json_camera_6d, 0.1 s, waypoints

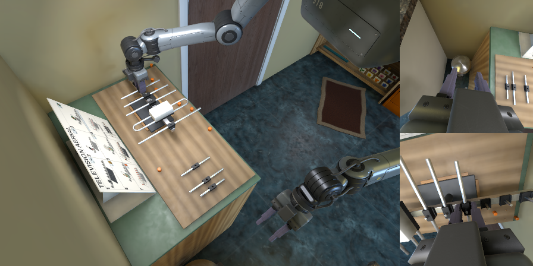R -259 -200 1116, -4 54 84, -61 -68 40, 24. L 195 276 735, -56 71 43, -56 -71 43, 44. Base. Camera 967, 4 -54 -84
{"right": {"position": [-0.259, -0.200, 1.116], "rotation": [-0.793, 0.496, -0.353, -0.607, -0.684, 0.404], "gripper": 0.024}, "left": {"position": [0.195, 0.276, 0.735], "rotation": [-0.608, 0.008, -0.794, -0.565, -0.707, 0.426], "gripper": 0.044}, "base": [0.000, 0.000, 0.000]}

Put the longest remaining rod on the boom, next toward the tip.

{"right": {"position": [-0.256, -0.209, 1.100], "rotation": [-0.799, 0.490, -0.350, -0.600, -0.688, 0.408], "gripper": 0.024}, "left": {"position": [0.195, 0.276, 0.735], "rotation": [-0.608, 0.008, -0.794, -0.565, -0.707, 0.426], "gripper": 0.044}, "base": [0.000, 0.000, -0.001]}
